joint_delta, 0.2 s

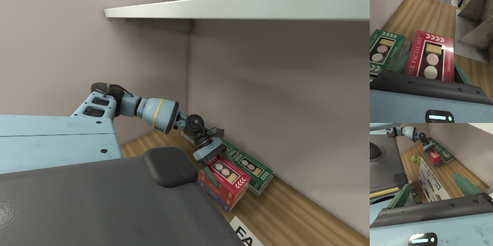R joints 90 71 -1 131 -41 87 4, 247 -234 490, 22 78 -58, 96 -26 1, 110. L joints 90 81 -92 115 -45 41 -79, 406 261 110, 15 -81 -57, -98 -18 0, 96. Torso joints 451. Base. Head 59 37. Camera 131 75 561, 41 69 -60, 86 -51 0

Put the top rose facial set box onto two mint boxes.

R499500501500500500500500 L513500509496499517516488
